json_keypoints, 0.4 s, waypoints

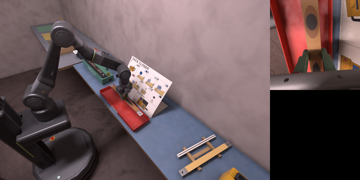R 570 -179 88, 0 0 -100, 99 14 0, 28. Base. Camera 263 -784 787, 40 62 -68, 86 -52 4
{"arm": {"points": [570.1, -179.4, 207.6, 546.6, -182.5, 87.6, 593.7, -175.7, 87.6]}, "base": [0.0, 0.0, 0.000]}

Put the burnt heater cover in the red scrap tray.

{"arm": {"points": [571.2, -189.4, 200.3, 561.3, -190.5, 80.3, 581.1, -187.7, 80.3]}, "base": [0.1, 0.0, 0.000]}
